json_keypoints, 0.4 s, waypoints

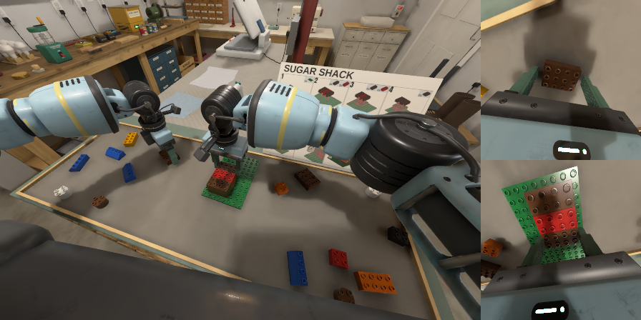R 487 105 50, 0 1 -100, 19 98 1, 63. L 530 331 26, 0 0 -100, -60 -80 0, 84. Base. Head 10 49. Camera 186 13 441, 65 11 -75, 17 -99 0
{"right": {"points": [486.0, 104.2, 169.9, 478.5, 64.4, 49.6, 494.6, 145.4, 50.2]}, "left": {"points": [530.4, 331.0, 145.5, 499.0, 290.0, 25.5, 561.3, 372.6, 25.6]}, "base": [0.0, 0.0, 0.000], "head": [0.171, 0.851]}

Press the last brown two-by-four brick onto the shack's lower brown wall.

{"right": {"points": [486.6, 104.2, 169.4, 479.9, 68.8, 49.2, 493.5, 140.4, 49.5]}, "left": {"points": [530.0, 331.0, 146.6, 499.0, 290.0, 26.4, 560.9, 373.0, 26.8]}, "base": [-0.1, 0.0, 0.000]}
